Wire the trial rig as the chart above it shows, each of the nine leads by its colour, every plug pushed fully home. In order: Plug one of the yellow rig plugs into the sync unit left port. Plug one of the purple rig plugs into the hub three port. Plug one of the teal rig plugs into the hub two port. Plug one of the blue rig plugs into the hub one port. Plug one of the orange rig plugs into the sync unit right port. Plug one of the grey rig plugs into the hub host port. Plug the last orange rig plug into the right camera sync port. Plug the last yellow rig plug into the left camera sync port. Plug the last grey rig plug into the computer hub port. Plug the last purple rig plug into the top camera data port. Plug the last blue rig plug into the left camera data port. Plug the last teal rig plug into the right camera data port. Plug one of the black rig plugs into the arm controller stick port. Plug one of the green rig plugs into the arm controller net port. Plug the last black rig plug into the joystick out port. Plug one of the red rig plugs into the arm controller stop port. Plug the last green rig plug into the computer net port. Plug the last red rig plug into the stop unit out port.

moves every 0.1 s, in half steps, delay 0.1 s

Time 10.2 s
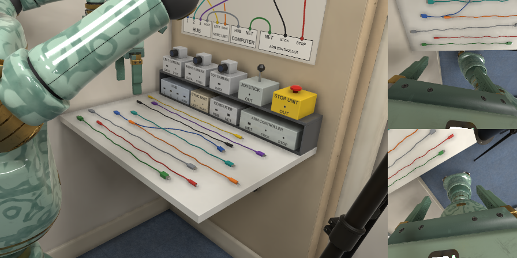C525 R463572455500600500548499412110e491510389 L421574550500600501548501412110e351535545

hold
R498494499 L498494499
R498482499e487472495 L498482499e500494500
R499468497e479450493 L499466497e502484501
R497454497501500498500e479442493 L497454497e502470501
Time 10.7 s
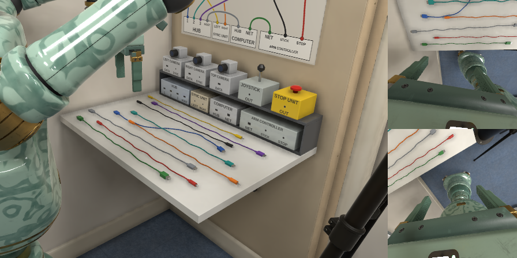C525 R463568455500600500548499412110e488504388 L421570550500600501548501412110e351533545

R496450499e481444493 L497450497e501462498
R498452499e483448494 L498452499e501460498
R500458500e487454495 L500458500e499462497
R500462500e489458496 L502462501501500498500e499464497
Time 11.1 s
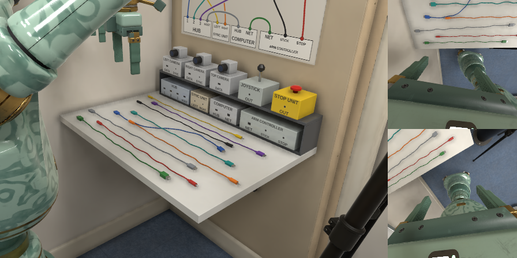C525 R462558455501600500548499412110e485492387 L421560549500600501548501412110e351525545

R500462500e491460497 L500462500e501466498
R500460500e492460497 L499460497e503466499
R501460498e492458497 L501458498e503462499
R501460498e491456497 L500460500e503462499
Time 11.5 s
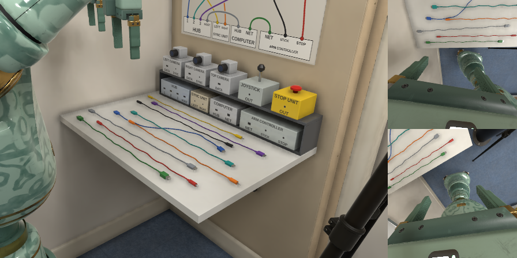C525 R462549455501600500548499412110e483483387 L421551549501600501548501412110e351517545

R500464500e492460499 L500466500e503466499
R500476500e497468501 L500476500499500502500e502474501
R502492501499500502500e499484502 Le504490501
L502500501
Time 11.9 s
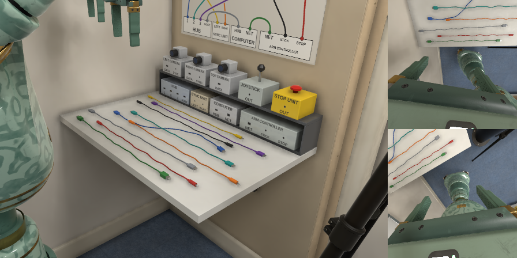C525 R462544455501600500548499412110e482476387 L421546550500600501548501412110e352511545

hold
hold
hold
hold
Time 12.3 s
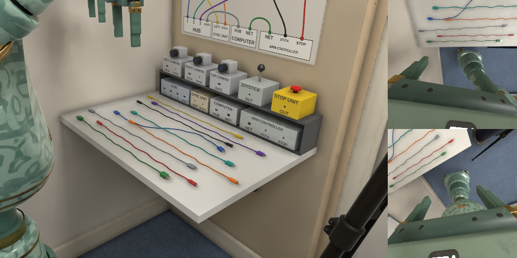C525 R463544455500600499548499412110e481477387 L421546550500600501548501412110e352512545

B502501498
B505503494
B509505490
B512507487
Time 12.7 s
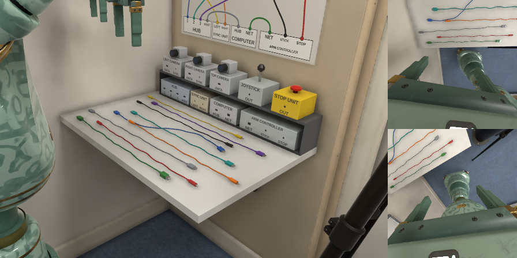C525 R464544456500600500547499412110e482477387 L425546551500600501546501411110e356512548

B515509483
B519510479
B521512477
B523513475
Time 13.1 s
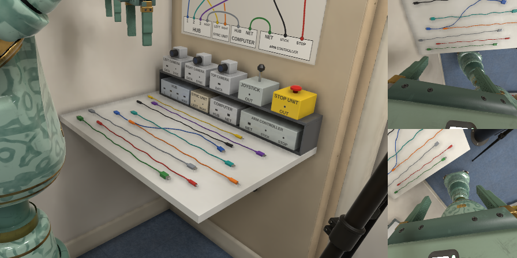C525 R472544459500600499541499409110e486477389 L438546556500600501541501409110e369512557

B526514472
B527515470
B528515469
B529516468
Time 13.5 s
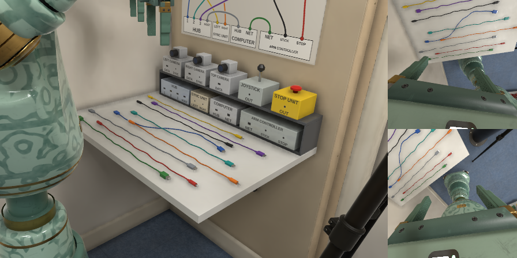C525 R484544462500600499533499406110e491477391 L459546562500600501533501405110e390512569

B530516468
B530516468
B529516469
B527515470
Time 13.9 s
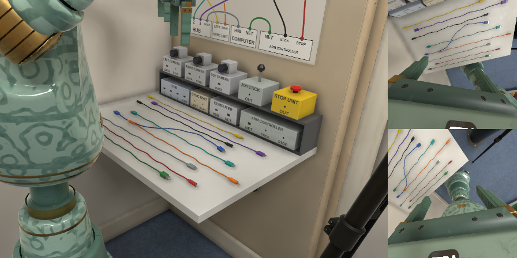C525 R497544465500600499523499403110e497477394 L482546567500600501523501403110e414511580

B525514472
B524513474
B522512476
B519511479
